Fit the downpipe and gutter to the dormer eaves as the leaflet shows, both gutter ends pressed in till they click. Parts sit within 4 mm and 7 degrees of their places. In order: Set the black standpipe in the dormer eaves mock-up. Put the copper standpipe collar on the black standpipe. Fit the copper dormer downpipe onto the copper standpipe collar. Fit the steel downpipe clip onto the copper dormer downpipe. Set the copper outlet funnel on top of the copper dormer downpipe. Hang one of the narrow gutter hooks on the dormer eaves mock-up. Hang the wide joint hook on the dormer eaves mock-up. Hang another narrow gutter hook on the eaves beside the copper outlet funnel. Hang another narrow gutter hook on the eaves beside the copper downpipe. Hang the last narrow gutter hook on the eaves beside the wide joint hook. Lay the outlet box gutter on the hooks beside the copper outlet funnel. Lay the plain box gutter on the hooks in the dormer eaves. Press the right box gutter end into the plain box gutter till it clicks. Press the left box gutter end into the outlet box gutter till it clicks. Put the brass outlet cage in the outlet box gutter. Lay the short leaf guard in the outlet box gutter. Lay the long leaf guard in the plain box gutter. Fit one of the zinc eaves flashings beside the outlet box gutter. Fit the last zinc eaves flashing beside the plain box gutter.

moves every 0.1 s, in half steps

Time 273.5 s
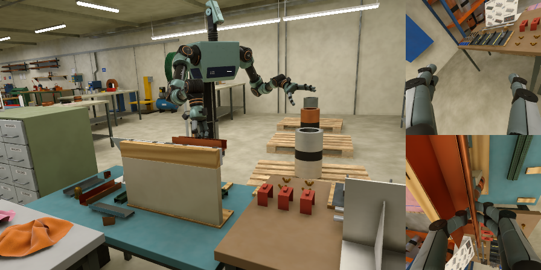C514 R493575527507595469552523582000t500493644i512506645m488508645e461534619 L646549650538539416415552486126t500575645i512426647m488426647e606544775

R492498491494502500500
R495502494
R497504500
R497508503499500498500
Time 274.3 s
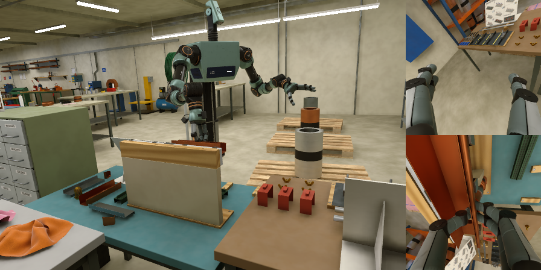C514 R492578525508594467553524581000t500493644i512507645m488508645e460534619 L646549651538539416415552486126t500575645i512426647m488426647e606544775

hold
hold
R500506503
R501514504501500502500
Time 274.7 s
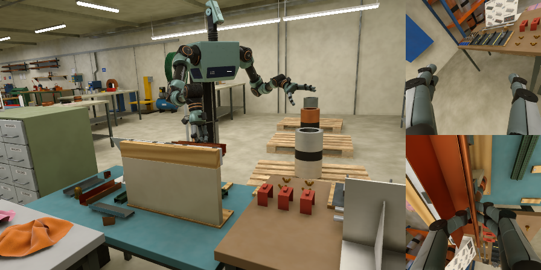C514 R492579525508594467553524581000t500493644i512507645m488508645e460534619 L646549650538539416415552486126t500575645i512426647m488426647e606544775

R501514504
R501506502
R500502503t500520488i500481490m500487494
hold
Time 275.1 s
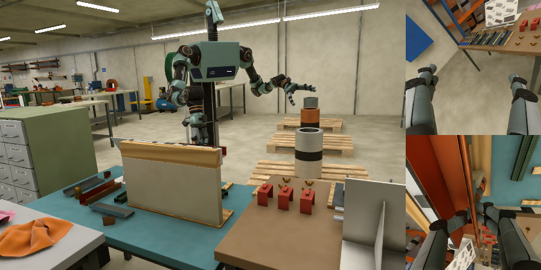C514 R492582526507594468553524581000t500493644i512506645m488508645e462535620 L646549650538539416415552486126t500575645i512426647m488426647e606544775

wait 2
R500498503t500510495i500490496m500493498
Rt500500501i500499500m500499500
Rt500498500i500501500m500501500
Rt500498500i500503500m500503500
R498500501t500497499i500504500m500504500
Rt500494500i500507500m500507500
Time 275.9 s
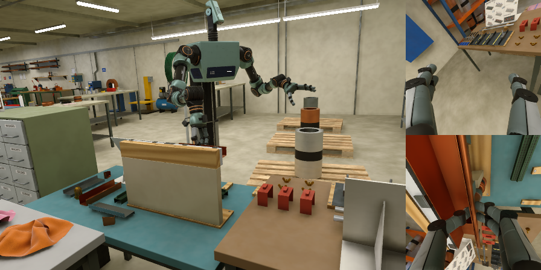C514 R492582526507594468553524581002t500490644i512509645m488510646e462535620 L646550650538539416415552486126t500575645i512426647m488426647e606544775

Rt500493501i500507501
hold
hold
Rm500501501
